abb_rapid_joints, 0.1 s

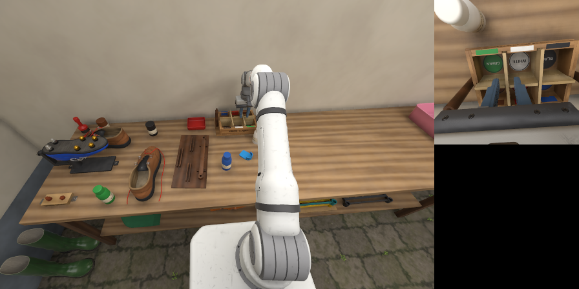R joints 6 59 62 0 59 -7, 757 -77 102, 1 0 -100, 0 100 0, 26. Torso joints 484. Base. Head -5 50. Camera 1 143 761, 64 -6 -77, -9 -100 0
MoveAbsJ [6.3,58.5,62.0,0.0,59.1,-6.5], vmax, fine, tool0;
g_MoveTo 26.3;
Set_torso [484.1];
Set_base [0.0,0.0,0.0];
Set_head [-4.9,50.1];

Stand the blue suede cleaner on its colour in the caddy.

MoveAbsJ [6.3,54.1,61.4,0.0,64.6,-4.4], vmax, fine, tool0;
g_MoveTo 60.3;
